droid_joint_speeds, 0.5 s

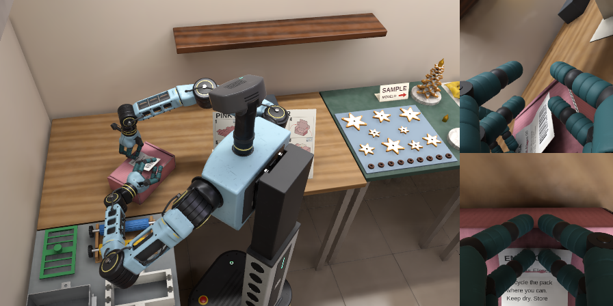R joints 97 -3 -112 54 -75 73 -40, 564 26 94, 9 1 -100, 7 -100 0, 3, tips 19 -10 131, 19 9 131, -19 9 131, -19 -9 131. L joints 32 59 -59 108 -20 42 112, 414 50 145, 8 -100 -1, -63 -4 -78, 23, tips 18 19 131, 19 -19 131, -19 -19 131, -19 19 131. Torso joints 713. Base. Camera -394 762 1351, 37 -57 -73, -82 -57 3

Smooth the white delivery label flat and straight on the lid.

[0.00, 0.00, 0.00, -0.01, 0.00, 0.00, -0.01, 0.98, 0.000, 0.000, 0.000, 0.000, 0.000, 0.000, 0.000, 0.000, 0.000, 0.000, 0.000, 0.000, -0.22, 0.48, 0.24, 0.06, 0.33, 0.37, -0.37, 0.80, 0.000, 0.000, 0.000, 0.000, 0.000, 0.000, 0.000, 0.000, 0.000, 0.000, 0.000, 0.000, 0.000, 0.000, 0.000, 0.000]
